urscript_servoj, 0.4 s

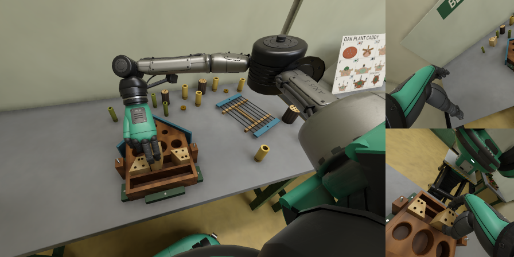R joints 95 29 -98 87 129 -97 -111, 382 -69 126, -9 1 -100, -98 19 9, 39, tips 15 20 124, 24 74 125, 7 74 125, -10 43 56, -22 41 51. L joints 110 85 -64 117 95 -91 24, 410 331 396, 0 0 -100, -99 16 0, 96, tips 15 12 123, 21 -106 124, 4 -106 125, -13 -107 122, -28 -104 102. Torso joints 270. Base. Head -28 43. Camera 115 -39 502, 58 -34 -74, -46 -88 5
servoj([1.6528, 0.5020, -1.7150, 1.5137, 2.2488, -1.7001, -1.9422]) # right
rq_move(150) # right
set_thumb([0.015, 0.020, 0.124]) # right
set_index([0.024, 0.074, 0.125]) # right
set_middle([0.007, 0.074, 0.125]) # right
set_ring([-0.010, 0.043, 0.056]) # right
set_little([-0.022, 0.041, 0.051]) # right
servoj([1.9138, 1.4753, -1.1105, 2.0369, 1.6515, -1.5934, 0.4268]) # left
rq_move(0) # left
set_thumb([0.015, 0.012, 0.123]) # left
set_index([0.021, -0.106, 0.124]) # left
set_middle([0.004, -0.106, 0.125]) # left
set_ring([-0.013, -0.107, 0.122]) # left
set_little([-0.028, -0.104, 0.102]) # left
set_torso([0.270])
set_base([0.000, 0.000, 0.0000])
set_head([-0.4859, 0.7499])

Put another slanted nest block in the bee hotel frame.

servoj([1.6500, 0.5217, -1.7282, 1.5725, 2.1860, -1.6377, -1.9283]) # right
rq_move(189) # right
set_thumb([0.016, 0.037, 0.120]) # right
set_index([0.023, 0.067, 0.124]) # right
set_middle([0.007, 0.065, 0.123]) # right
set_ring([-0.011, 0.042, 0.056]) # right
set_little([-0.021, 0.041, 0.052]) # right
servoj([1.9142, 1.4737, -1.1103, 2.0359, 1.6511, -1.5941, 0.4273]) # left
set_base([0.000, 0.000, 0.0002])
